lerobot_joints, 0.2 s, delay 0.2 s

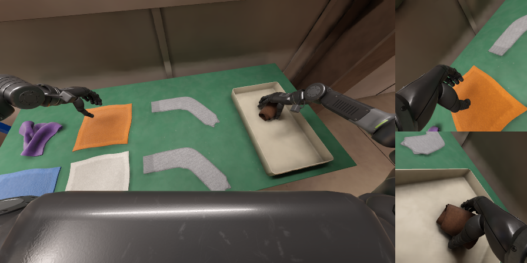R joints 60 65 -79 79 106 -40 -41, 501 -379 843, 0 1 -100, 75 66 0, 95, tips 15 -9 124, 21 102 125, 4 102 125, -13 102 122, -28 100 105. L joints 26 91 -36 111 74 -44 21, 420 439 963, 0 0 -100, -99 10 0, 50, tips 15 -14 124, 21 -79 125, 4 -79 125, -13 -80 122, -28 -82 109. Torso joints 333. Base. Head 0 60. Camera 64 0 1407, 48 0 -88, 0 -100 0
{"right_j1.pos": 60.3, "right_j2.pos": 65.1, "right_j3.pos": -78.9, "right_j4.pos": 79.2, "right_j5.pos": 105.7, "right_j6.pos": -39.9, "right_j7.pos": -41.5, "right_grip.pos": 99, "right_thumb_x.pos": 14.7, "right_thumb_y.pos": -8.5, "right_thumb_z.pos": 124.1, "right_index_x.pos": 20.9, "right_index_y.pos": 101.9, "right_index_z.pos": 125.5, "right_middle_x.pos": 4.0, "right_middle_y.pos": 101.7, "right_middle_z.pos": 125.3, "right_ring_x.pos": -12.7, "right_ring_y.pos": 101.7, "right_ring_z.pos": 121.9, "right_little_x.pos": -27.5, "right_little_y.pos": 99.8, "right_little_z.pos": 104.7, "left_j1.pos": 26.2, "left_j2.pos": 90.8, "left_j3.pos": -36.3, "left_j4.pos": 110.9, "left_j5.pos": 73.8, "left_j6.pos": -44.2, "left_j7.pos": 21.4, "left_grip.pos": 52, "left_thumb_x.pos": 15.2, "left_thumb_y.pos": -14.3, "left_thumb_z.pos": 124.4, "left_index_x.pos": 21.0, "left_index_y.pos": -79.3, "left_index_z.pos": 125.3, "left_middle_x.pos": 4.2, "left_middle_y.pos": -79.3, "left_middle_z.pos": 125.1, "left_ring_x.pos": -12.6, "left_ring_y.pos": -79.8, "left_ring_z.pos": 122.0, "left_little_x.pos": -27.6, "left_little_y.pos": -81.8, "left_little_z.pos": 109.2, "t1.pos": 333.3, "forward.pos": 0.0, "left.pos": 0.0, "turn_left.pos": 0.0, "pan.pos": 0.0, "tilt.pos": 60.2}

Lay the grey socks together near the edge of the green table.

{"right_j1.pos": 62.0, "right_j2.pos": 66.3, "right_j3.pos": -78.5, "right_j4.pos": 81.1, "right_j5.pos": 104.7, "right_j6.pos": -41.7, "right_j7.pos": -39.4, "right_grip.pos": 99, "right_thumb_x.pos": 14.9, "right_thumb_y.pos": -7.7, "right_thumb_z.pos": 124.1, "right_index_x.pos": 20.8, "right_index_y.pos": 101.4, "right_index_z.pos": 125.5, "right_middle_x.pos": 4.0, "right_middle_y.pos": 101.5, "right_middle_z.pos": 125.1, "right_ring_x.pos": -12.6, "right_ring_y.pos": 101.9, "right_ring_z.pos": 121.9, "right_little_x.pos": -27.5, "right_little_y.pos": 101.2, "right_little_z.pos": 103.8, "left_j1.pos": 26.2, "left_j2.pos": 90.8, "left_j3.pos": -36.3, "left_j4.pos": 110.9, "left_j5.pos": 73.8, "left_j6.pos": -44.2, "left_j7.pos": 21.4, "left_grip.pos": 52, "left_thumb_x.pos": 15.4, "left_thumb_y.pos": -14.0, "left_thumb_z.pos": 124.4, "left_index_x.pos": 21.0, "left_index_y.pos": -78.8, "left_index_z.pos": 124.9, "left_middle_x.pos": 4.2, "left_middle_y.pos": -79.2, "left_middle_z.pos": 125.1, "left_ring_x.pos": -12.6, "left_ring_y.pos": -79.6, "left_ring_z.pos": 122.0, "left_little_x.pos": -27.8, "left_little_y.pos": -81.7, "left_little_z.pos": 109.4, "t1.pos": 333.3, "forward.pos": -0.1, "left.pos": -0.2, "turn_left.pos": 0.0, "pan.pos": 0.0, "tilt.pos": 60.2}
